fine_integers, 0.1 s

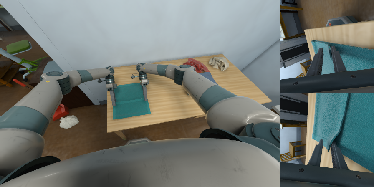R 499 -114 832, -75 -1 -66, 66 1 -75, 24. L 494 148 832, -75 -2 -66, 66 1 -75, 25. Base. Head -9 57. Camera 127 -10 1523, 53 -8 -84, -15 -99 0
49935,-11377,83197,-16991,-17332,7897,2416,49413,14794,83203,-17000,-17331,7906,2451,0,0,0,-1515,10006

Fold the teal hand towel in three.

51178,-11352,83195,-17826,-18069,6865,2416,50653,14822,83198,-17822,-18137,7009,2451,10,5,2,-1512,10004
